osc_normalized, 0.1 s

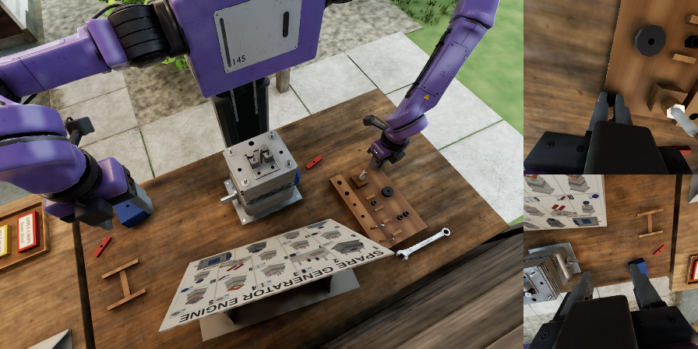R 390 -383 1126, 0 0 -100, -1 -100 0, 60. L 408 255 824, 0 0 -100, 3 -100 0, 12. Base. Camera 627 -217 1539, -43 16 -89, 43 90 -4

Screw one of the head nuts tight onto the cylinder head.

[0.000, 0.000, 0.000, 0.000, 0.000, 0.000, -0.29, 0.000, -0.003, 0.022, 0.000, 0.000, 0.000, 0.83, 0.000, 0.000, 0.000]
